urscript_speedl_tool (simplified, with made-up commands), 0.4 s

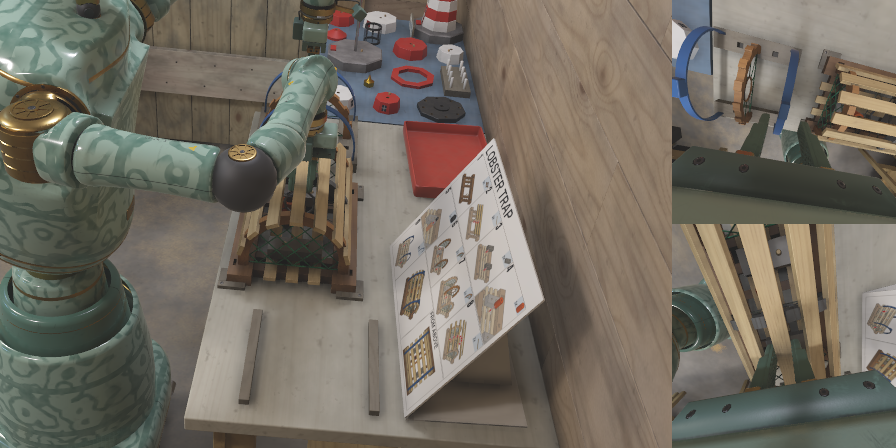R 13 807 1183, 0 100 1, 100 0 -3, 21. L 21 735 1483, 0 100 0, -3 0 -100, 40. Base. Camera 956, 6 60 80, 100 -9 0

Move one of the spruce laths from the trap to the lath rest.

right: speedl(in_tool([0.000, -0.001, -0.079, 0.00, 0.00, 0.00]), a=5)
right: rq_move(254)
left: speedl(in_tool([0.000, 0.000, 0.000, 0.00, 0.00, 0.00]), a=5)
left: rq_move(162)
set_base([0.000, 0.000, 0.000])
